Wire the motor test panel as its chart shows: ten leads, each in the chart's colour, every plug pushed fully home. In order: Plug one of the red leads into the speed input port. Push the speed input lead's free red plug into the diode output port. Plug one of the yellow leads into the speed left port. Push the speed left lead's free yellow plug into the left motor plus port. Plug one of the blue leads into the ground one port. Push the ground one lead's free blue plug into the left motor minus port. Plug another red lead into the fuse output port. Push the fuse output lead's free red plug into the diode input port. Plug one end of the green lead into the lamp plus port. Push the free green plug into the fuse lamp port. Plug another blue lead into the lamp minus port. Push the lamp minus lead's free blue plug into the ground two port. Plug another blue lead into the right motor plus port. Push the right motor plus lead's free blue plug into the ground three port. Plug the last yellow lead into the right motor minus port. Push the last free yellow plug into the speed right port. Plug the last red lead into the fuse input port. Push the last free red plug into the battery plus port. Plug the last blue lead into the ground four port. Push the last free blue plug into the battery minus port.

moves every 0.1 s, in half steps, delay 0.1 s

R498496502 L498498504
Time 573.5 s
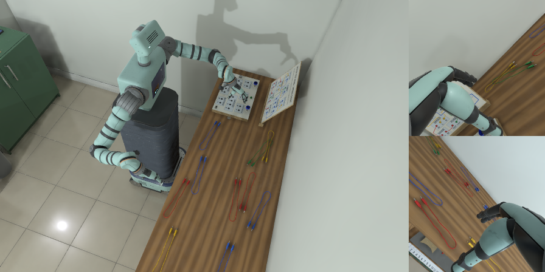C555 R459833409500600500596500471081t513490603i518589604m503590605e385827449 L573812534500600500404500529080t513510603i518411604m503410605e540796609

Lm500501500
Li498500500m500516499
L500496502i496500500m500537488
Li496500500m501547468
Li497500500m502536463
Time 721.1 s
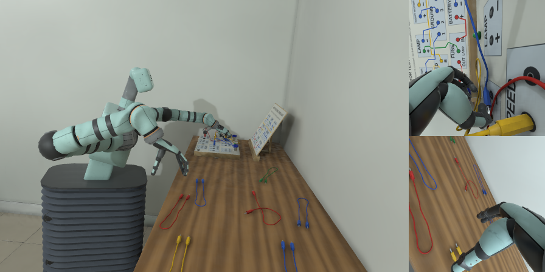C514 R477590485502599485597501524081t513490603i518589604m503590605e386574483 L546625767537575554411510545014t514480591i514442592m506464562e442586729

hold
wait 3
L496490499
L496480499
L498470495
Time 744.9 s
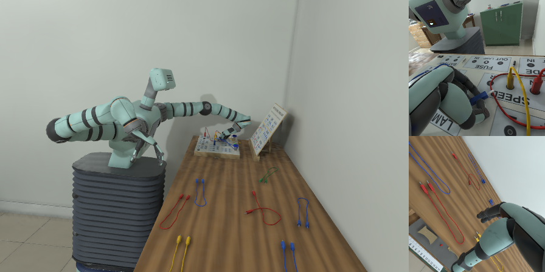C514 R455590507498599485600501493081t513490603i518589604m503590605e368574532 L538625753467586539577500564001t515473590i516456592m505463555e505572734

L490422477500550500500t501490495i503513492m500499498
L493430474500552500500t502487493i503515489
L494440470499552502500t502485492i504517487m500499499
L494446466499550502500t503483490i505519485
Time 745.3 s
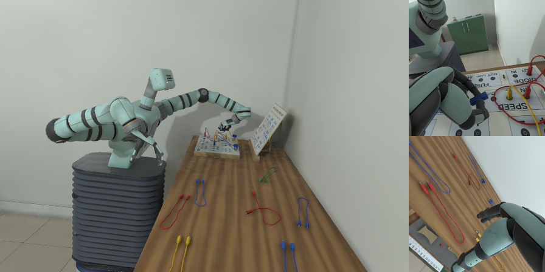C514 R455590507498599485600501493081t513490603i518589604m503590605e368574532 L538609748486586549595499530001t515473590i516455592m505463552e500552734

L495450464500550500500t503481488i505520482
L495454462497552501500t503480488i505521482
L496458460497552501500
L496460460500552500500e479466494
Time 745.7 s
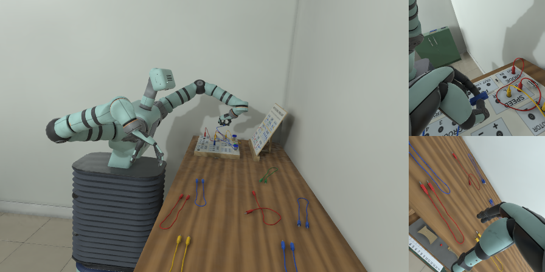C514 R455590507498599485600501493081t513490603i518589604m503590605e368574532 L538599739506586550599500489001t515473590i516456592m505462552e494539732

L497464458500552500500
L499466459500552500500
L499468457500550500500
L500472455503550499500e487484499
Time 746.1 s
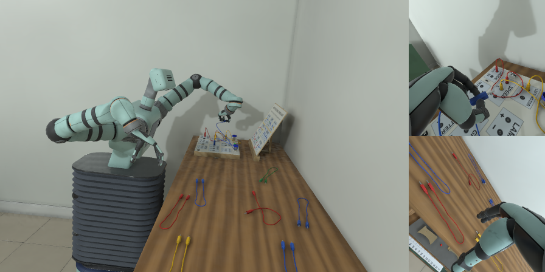C514 R455590507498599485600501493081t513490603i518589604m503590605e368574532 L538591729525586544587500450001t515473590i516456592m505462552e488531730

L501474453505550498500e489488500
L503476452504550495500
L507478449505552493500
L508478450505552491500
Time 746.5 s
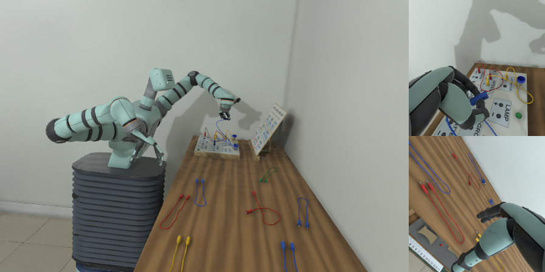C514 R455590507498599485600501493081t513490603i518589604m503590605e368574532 L540586718543584533561500421001t515473590i516456592m505462552e485527730

L508478450504550491500e495498509
L510478452502550488500e496504516
L513478454502550488500e494502517
L515478454502550490500
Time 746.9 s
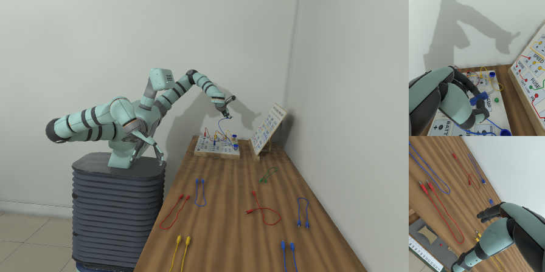C514 R455590507498599485600501493081t513490603i518589604m503590605e368574532 L543581705560578516525500403001t515473590i516456592m505462552e483525731

L519476456500552489500
L525476458498552489500
L533476457496552488500
L540476457496552488500
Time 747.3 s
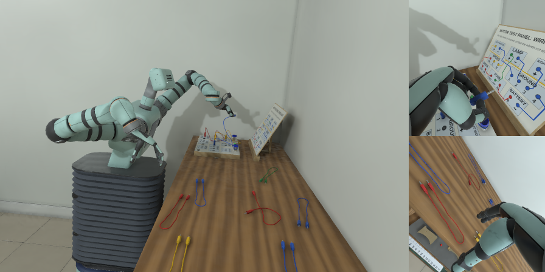C514 R455590507498599485600501493081t513490603i518589604m503590605e368574532 L549576694567573490485500401001t515473590i516456592m505462552e481526735

L544474459494550487500
L549474461492550486500e505526527
L550478465492546486500e506526524
L543482471493540489500e507526520
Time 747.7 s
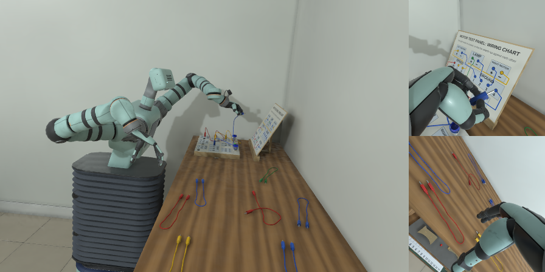C514 R455590507498599485600501493081t513490603i518589604m503590605e368574532 L560571683565566462449500414001t515473590i516456592m505462552e481531741

L532486482494528493500
L521488491493518495500
L510492497497510497500
Lt502481489i505519484
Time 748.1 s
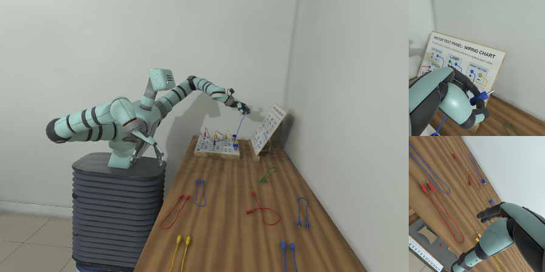C514 R455590507498599485600501493081t513490603i518589604m503590605e368574532 L566568678559562448434500425001t515473590i516456592m505462552e483535744

Lt502486492i504516488
L497498501498500499500t501490495i503513491m500499499
Lt501492496i502511493
L499498504
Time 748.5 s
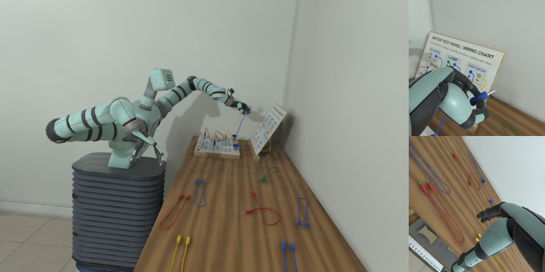C514 R455590507498599485600501493081t513490603i518589604m503590605e368574532 L566568678559561447433500426002t515473590i516455592m505462552e483535744

L497498501500502500500m500500501
L492504488500510500500
L487512473502520501500
L481524454502530501500
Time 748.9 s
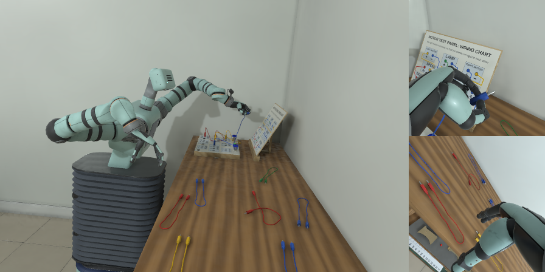C514 R455590507498599485600501493081t513490603i518589604m503590605e368574532 L565570676556562444429500429002t515474590i517455592m505461552e483536745

L479534438501540503500
L482542429503544503500t502489494i502513490m500501500
L487548427504540501500t502486493i503515489
L494552427502534501500t502484492i503517487
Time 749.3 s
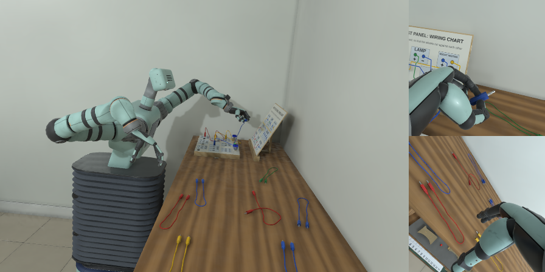C514 R455590507498599485600501493081t513490603i518589604m503590605e368574532 L561578661536564432412500453002t515474590i516456592m505462552e487540744

L502554428502528501500t502482490i504518485e542524458
L511558431504524501500t503480488i505520483
L523558438504520501500t503479487i505520482
L547552462502506501500
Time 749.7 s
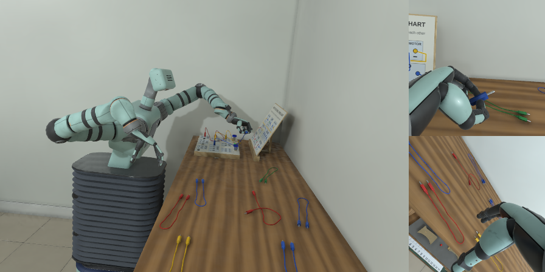C514 R455590507498599485600501493081t513490603i518589604m503590605e368574532 L562592645521567428404500472001t514473590i516456592m505462552e496545735

L566544484500492500500
L572528497498484499500
L567514504498480499500
L549504506501482498500
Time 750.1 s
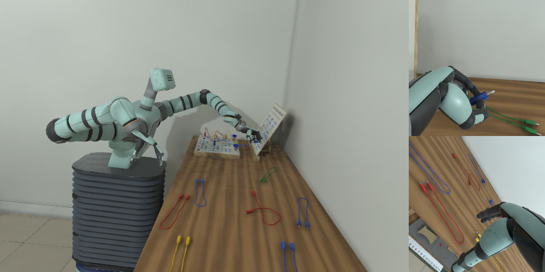C514 R455590507498599485600501493081t513490603i518589604m503590605e368574532 L577600641524567430406499467001t514473590i516456592m505462552e503553725

L532500506501488498500
L516496504499492497500
Lt503483490i504518486
Lt502488493i503514490m500499499
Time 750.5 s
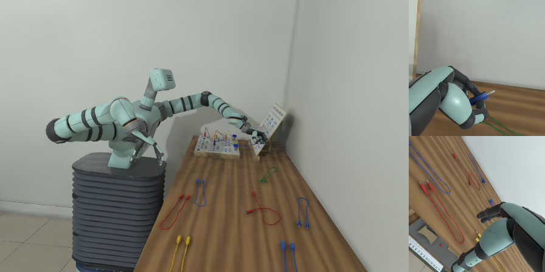C514 R455590507498599485600501493081t513490603i518589604m503590605e368574533 L583601641530567432409500459001t514473590i516456592m505462552e506555720

Lt502492496i502511493
hold
hold
L499496502
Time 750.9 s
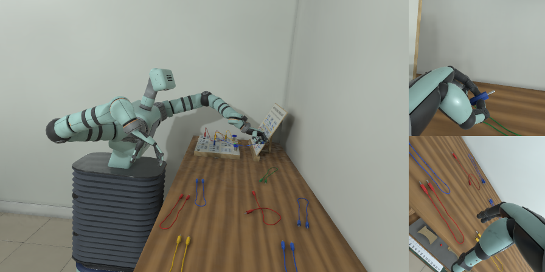C514 R455590507498599485600501493081t513490603i518589604m503590605e368574532 L583601641531567432409500459002t515474590i516455592m505461551e506555720

hold
Lm500501501
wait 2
L509494505500498500500
L522490509500492500500
L536484514500486500500
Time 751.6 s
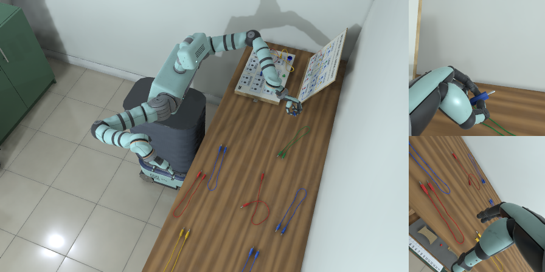C555 R450859449494599487593501463081t513490603i518589604m503590605e375843500 L616869538510567426401500487002t515474590i516455592m505462552e563824636

L548478503498484500500
L552472503496482500500t501490495i502512492e494500470
L552466509496482498500t502488494i503514490
L539456516496484498500t502485492i503516488
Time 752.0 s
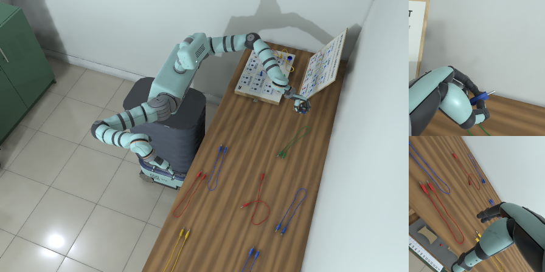C555 R450859449494599487593501463081t513490603i518589604m503590605e375843500 L627865538519566427403499475002t515474590i516455592m505462552e563824631

L527448524494486498500t502483491i504518486
L514440529492488496500t502484491i504517487
L506438530490492495500t501488494i503513491m500499499
L500438530490496495500t501491496i502511493
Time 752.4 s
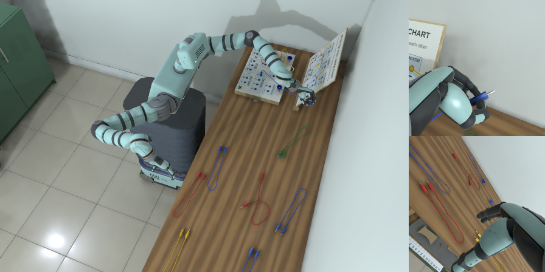C555 R450859449494599487593501463081t513490603i518589604m503590605e375843500 L633853543527562426406500466002t515474590i516456592m505462552e562821631

L494440528490496495500
L491446526490498497500t501490495i502512492m500500501
L489452521492500498500t502487494i503514490
L489464515494500498500t502485492i503516488
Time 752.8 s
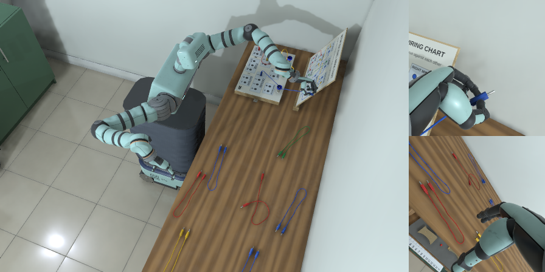C555 R450859449494599487593501463081t513490603i518589604m503590605e375843500 L632841549530555422407500464002t515474590i516456592m505462552e560816638

L491476512496500498500t503483491i504517486
Lt503481489i505519484
L498494502t503479487i505520482
Li505520483
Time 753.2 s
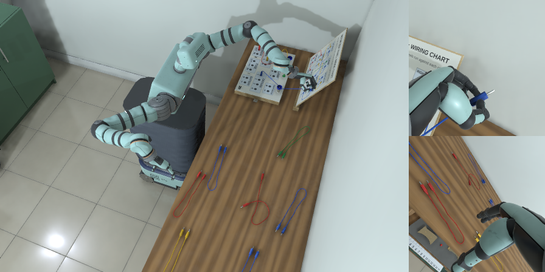C555 R450859449494599487593501463081t513490603i518589604m503590605e375843500 L631837551531553421407500463002t515473590i516456592m505462552e559814642

Lt503480488
L496496502
L495490512
L494482528498500500500
L491472546
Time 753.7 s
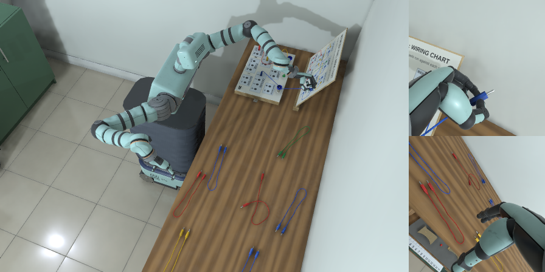C555 R450859449494599487593501463081t513490603i518589604m503590605e375843500 L631836552531553421407500463001t515473590i516456592m505462552e559813643

L489466561496500498500
L488464569
L492466574498500500500
L494466576496502500500
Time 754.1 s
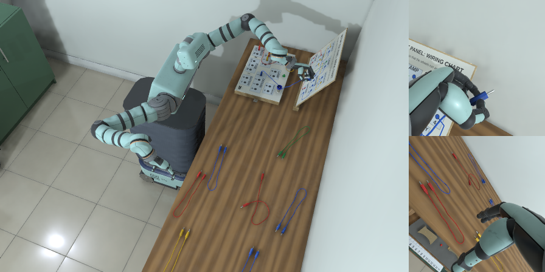C555 R450859449494599487593501463081t513490603i518589604m503590605e375843500 L629830564532550420407500463001t515473590i516456592m505462553e557811655

L494468576496502500500e477494563
L496470578496500500500
L498472578
L500476578498500500500t503481489i505519485
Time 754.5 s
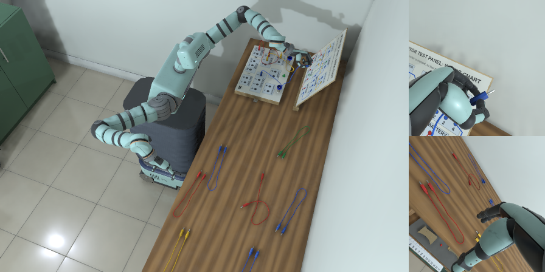C555 R450859449494599487593501463081t513490603i518589604m503590605e375843500 L628823580532548418407500463001t515473590i516456592m505462553e552810670

L498480580t502485492i504516488m500500499
L498482580t502490495i503512492
L500484578t501492496i502511493
L500488572
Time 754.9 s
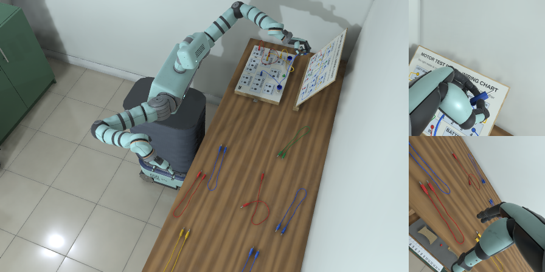C555 R450859449494599487593501463081t513490603i518589604m503590605e375843500 L628819598532547418407500463002t515473590i516455592m505462552e546812683

L499490562m500500501
L500492544
L498494528
L499496514
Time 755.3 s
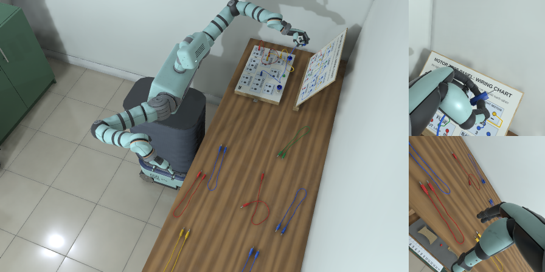C555 R450859450494599487593501463081t513490603i518589604m503590605e375843500 L628817611532547418407499463002t515474590i517455592m505462552e541815690

hold
hold
hold
L504506504506502498500
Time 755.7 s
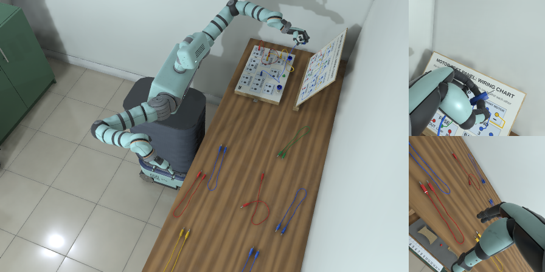C555 R450859449494599487593501463081t513490603i518589604m503590605e375843500 L628817613532547418407499463002t515474590i517455592m505462553e541815691

L510516507514502497500
L516524509528504496500
L520530507540506494500e511488479
L524536507546508493500t501490495i502512492e516486473
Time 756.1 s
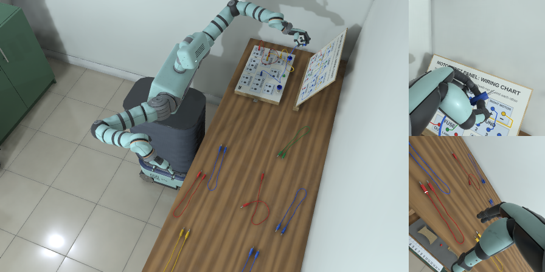C555 R450859449494599487593501463081t513490603i518589604m503590605e375843500 L630821614532556423406506466002t515474590i517455592m505462553e542815690

L524538509550510493500t502487494i503514490e518490471
L526542509550510493500t502485492i503516488e520492469
L526542509550510493500t502483490i504517486
L524542509548512493500t503481489i505519485
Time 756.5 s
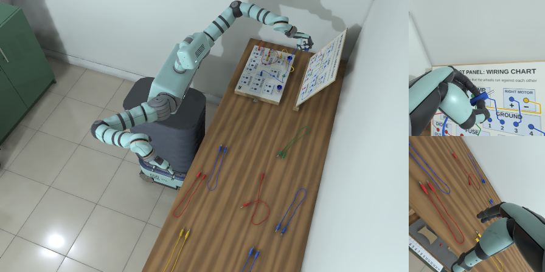C555 R450859449494599487593501463081t513490603i518589604m503590605e375843500 L636831616530579447405522478002t515474590i516456592m505462553e545813684

L524542507546512495500t503479488i505520483
L518532505536510496500
L512520505524506497500
L506510504514502497500t502481489i505519485
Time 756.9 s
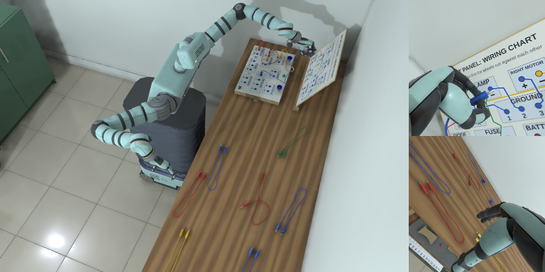C555 R450859449494599487593501463081t513490603i518589604m503590605e375843500 L642841619530592474405530496002t516473590i516456592m505462553e549812678

Lt501485492i504516488m500500499
L496496502500500500500t501490495i503512492
Lt500492496i502511493
hold
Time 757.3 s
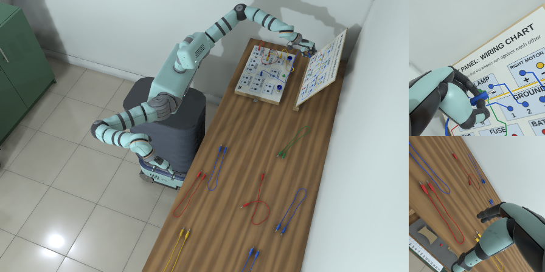C555 R450859449494599487593501463081t513490603i518589604m503590605e375843500 L643843619531593479405531499002t516473590i516456592m505462552e550812677

hold
hold
hold
B499499502
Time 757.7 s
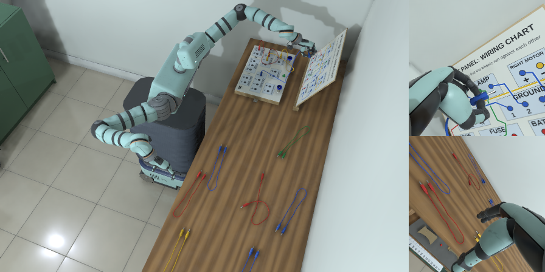C555 R450859449494599487593501463081t513490603i518589604m503590605e375843500 L643843619531593479405531499002t515474590i517456592m505462552e550812677

B495495511
B489487527
B483479544
B478474555
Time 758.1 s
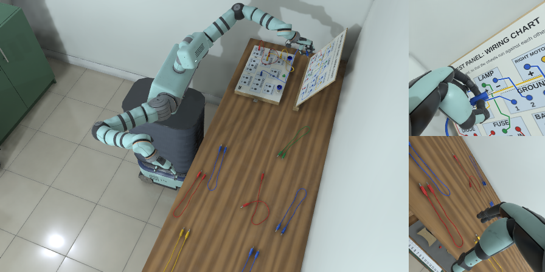C555 R454859449494599486594501467081t513490603i518589604m503590605e376843496 L639844626531593480405531495002t515474590i517456592m505462552e543812679

B476471560
B476471559
B479475552
B485482538
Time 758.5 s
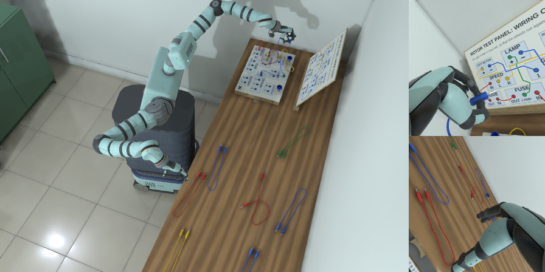C555 R466859444497599486599501485081t513490603i518589604m503590605e382843477 L616842652535593486408531478002t515474590i517456592m505462552e514812688

B491490521
hold
hold
hold
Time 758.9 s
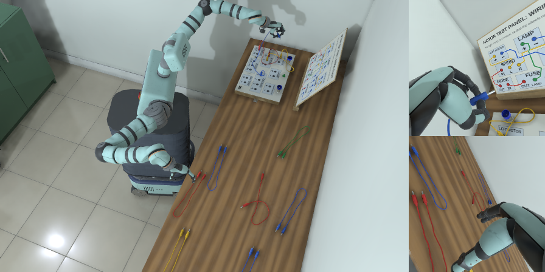C555 R472859443498599486600501492081t513490603i518589604m503590605e386842469 L607843661536593489409531471002t515474590i517456592m505462552e501812689

hold
hold
hold
hold
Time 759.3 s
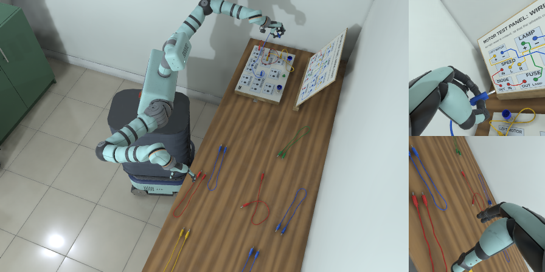C555 R472859443498599485600501492081t513490603i518589604m503590605e385843470 L607843661535593489409531471002t515474590i517456592m505462552e501812689

hold
L504508504510504503500
L508518506520506503500
L511528511530510506500
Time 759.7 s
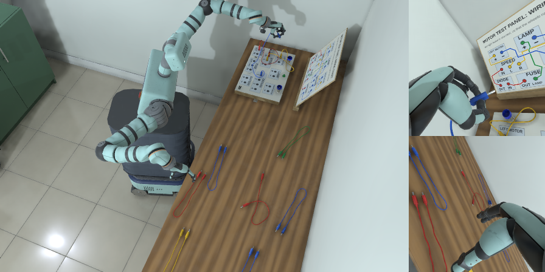C555 R472859443498599485600501492081t513490603i518589604m503590605e385843470 L607844662534593491409531474002t515474590i517456592m505462552e502812689

L515538513540514508500
L517544513542516508500t502490495i502512492m500500501
L517544513544516508500t502487494i502514490
L517544513543516510500t502485492i503516488
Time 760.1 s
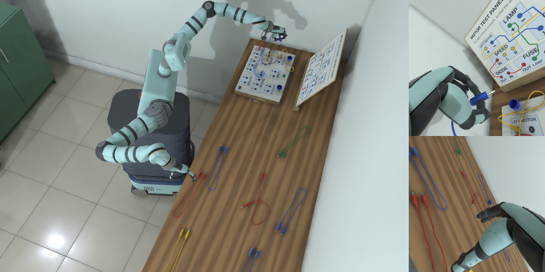C555 R472859443498599485600501492081t513490603i518589604m503590605e385843470 L611852665529595514405531491002t515474590i516456592m505462552e507813685

L515544511543518510500t502483490i504517486
L513544511543518510500t502481489i504519485
L513544513541518510500t503479487i505520482
L511546511541518510500t502481489i504519485
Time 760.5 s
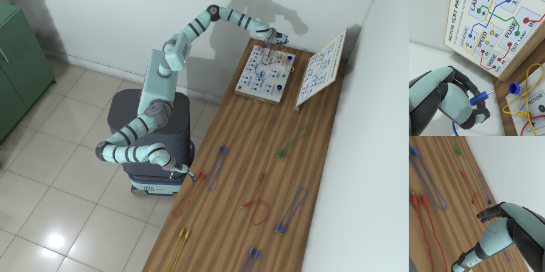C555 R472859443498599485600501492081t513490603i518589604m503590605e385843470 L615863668525587542403522514002t515473590i516456592m505462553e512816679

L510546509541518510500t503480488i505520483
L508542506538518510500t502483490i504518486
L506536506532514508500t501487494i503514490m500500499
L502530506520510505500t500492496i502511493
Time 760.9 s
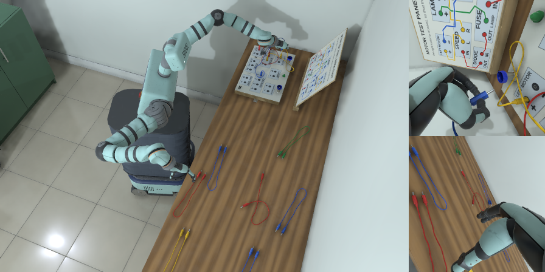C555 R472859443498599485600501492081t513490603i518589604m503590605e385843470 L618873671526573563405506532002t516473590i516456592m505462553e517819673

L500522502510506503500
L498510502
hold
hold
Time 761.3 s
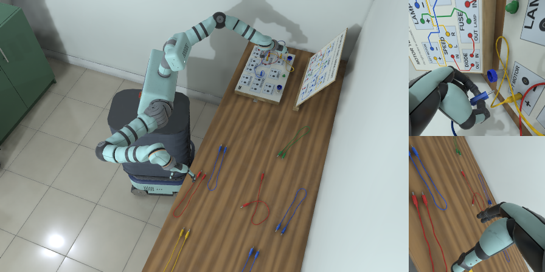C555 R472859443498599485600501492081t513490603i518589604m503590605e385843470 L619878671528567569407500537002t515474590i516456592m505462552e519821672

hold
hold
L490516499498500496500
L484534499496500492500
L488542501496500492500
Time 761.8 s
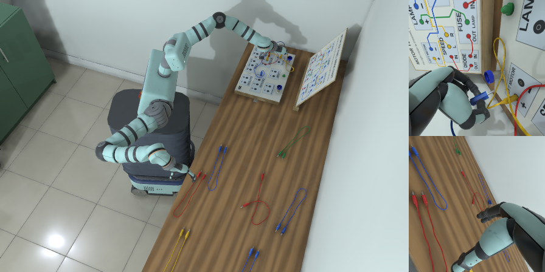C555 R472859443498599485600501492081t513490603i518589604m503590605e385843470 L617881671529567569407502537002t515474590i516456592m505462552e519822672

L492546502m500500501
L496540502
L500528502
L504516502
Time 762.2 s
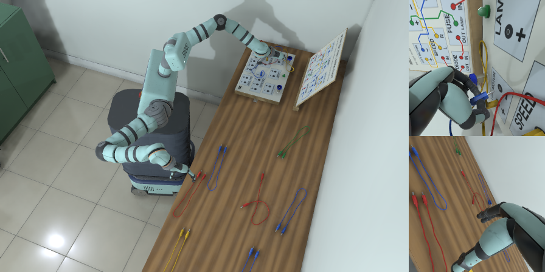C555 R472859443498599485600501492081t513490603i518589604m503590605e385843470 L617891671531567568407505537002t515474590i516456592m505462552e520826674

L506508504
L506504506
L504504504
L498504498t500489495i502512492
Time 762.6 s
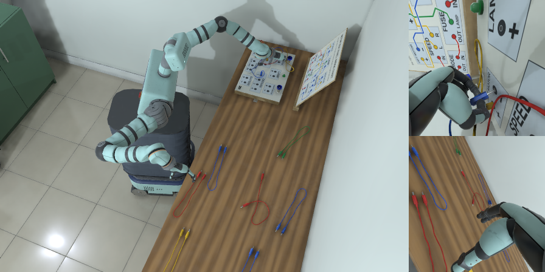C555 R472859443498599485600501492081t513490603i518589604m503590605e385843470 L618894672531567568407505537002t515474590i516456592m505462553e521829673

L492502492
L493502490t501488494i502513491
L492504492t502486493i503515490
Lt503483492i504517488
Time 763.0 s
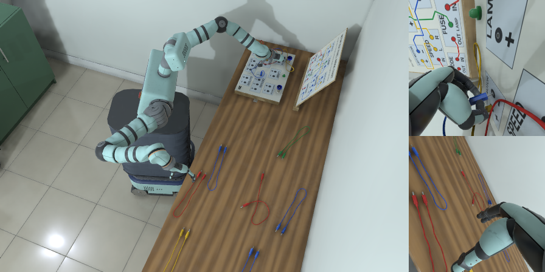C555 R472859443498599485600501492081t513490603i518589604m503590605e385843470 L617894670531567568407505537002t513473590i516455592m505462553e522829672

Lt503481490i504519486
Lt504479488i505520483
Lt505478486i506522481
hold
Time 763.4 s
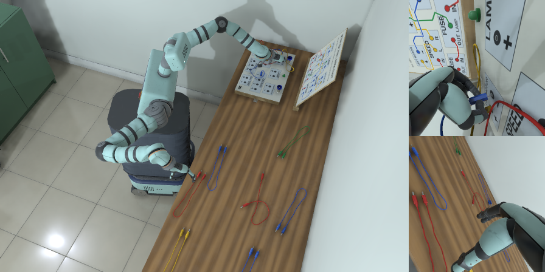C555 R472859443498599485600501492081t513490603i518589604m503590605e385843470 L617894670531567568407505537002t513473590i516455592m505462553e522829672

L496506500
L494512500
L494514500
L494516502
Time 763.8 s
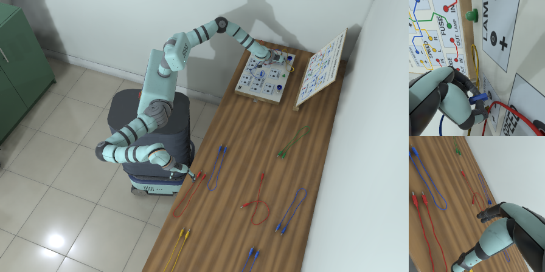C555 R472859443498599485600501492081t513490603i518589604m503590605e385843470 L617896670531566568407506537002t513473590i516455592m505462553e522830672

L494520504
L494522504
L494518506
L494520506
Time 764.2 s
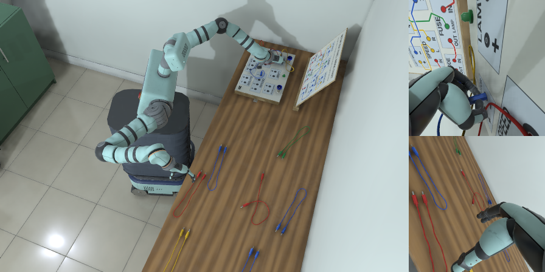C555 R472859443498599486600501492081t513490603i518589604m503590605e385843470 L617897670531566568407506537001t513472590i515454593m505462553e522831672

hold
L496518504
L498514504
L496508504
